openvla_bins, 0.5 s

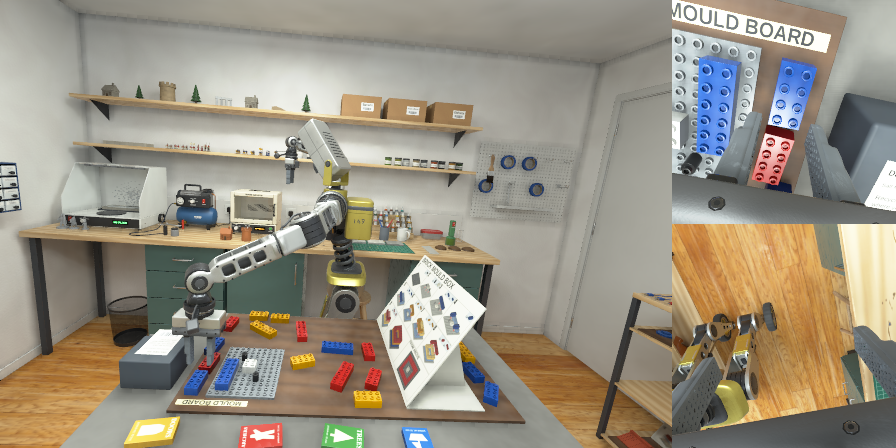R -251 -233 1669, -7 98 18, 2 -18 98, 110. L -334 331 750, -7 98 18, -100 -7 -3, 37. Base. Camera 1379, 7 -98 -18

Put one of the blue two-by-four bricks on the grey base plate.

128 128 128 128 128 128 255 126 133 128 128 128 128 87 128 128 128
